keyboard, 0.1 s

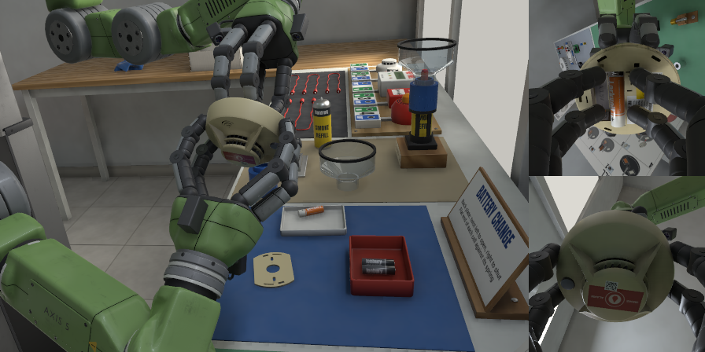R -37 183 494, 33 -57 75, -91 2 41, 84, tips 20 -51 146, 18 49 146, -18 50 147, -18 -52 147. L -36 154 517, -29 58 -76, 29 81 51, 18, tips 18 17 147, 18 -17 147, -18 -18 147, -18 17 147. Base. Camera 465, -4 43 90, 100 9 0

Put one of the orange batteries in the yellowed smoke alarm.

R> x15 L> d3 r2 w2 i1 j2
